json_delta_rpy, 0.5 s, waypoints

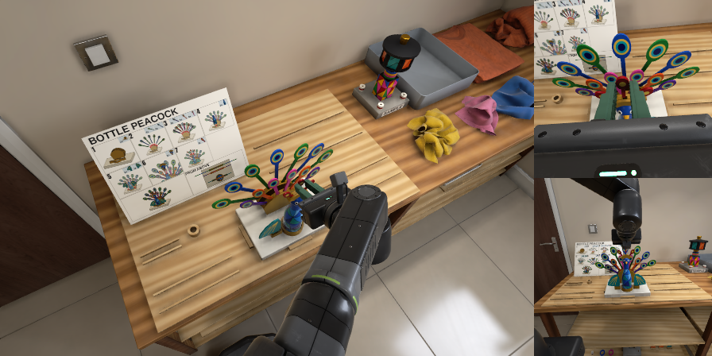R 403 -307 292, 87 -1 -50, -1 -100 0, 17. Base. Camera 112 -36 944, 46 -27 -85, -48 -88 2

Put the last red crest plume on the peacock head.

{"arm": {"position": {"x": 2.8, "y": 0.5, "z": -16.5}, "grip": 0.11}, "base": {"forward": 0.1, "left": -0.1, "turn_left": 0.0}}
